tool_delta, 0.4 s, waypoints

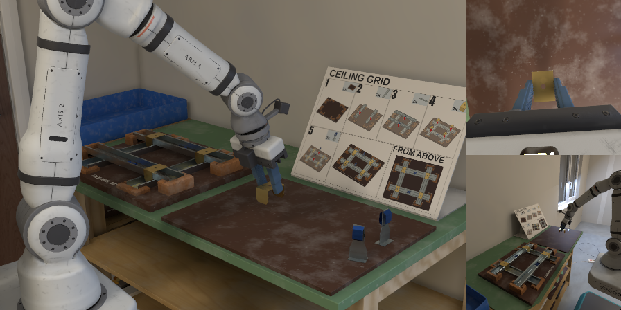R 61 519 1298, 25 94 23, 69 0 -72, 34. Camera 1471, -1 33 94, 100 3 0

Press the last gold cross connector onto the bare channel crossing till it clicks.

R498350487501500500466
